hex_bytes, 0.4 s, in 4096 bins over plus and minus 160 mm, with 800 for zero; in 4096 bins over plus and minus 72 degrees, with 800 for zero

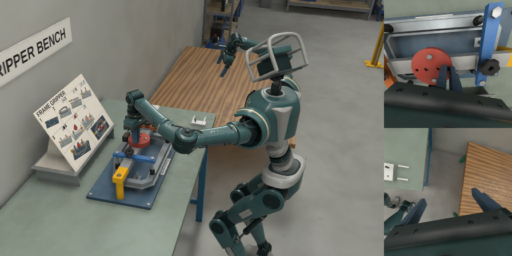R 207 831 2083, -32 92 24, -14 -30 94, 110. L -207 921 1415, 0 100 -1, -48 -1 -88, 8. Base. Camera 1086, 2 51 86, 100 -5 0

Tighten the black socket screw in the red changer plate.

8008008008008008000007FF7FD801808809808CB6800800800
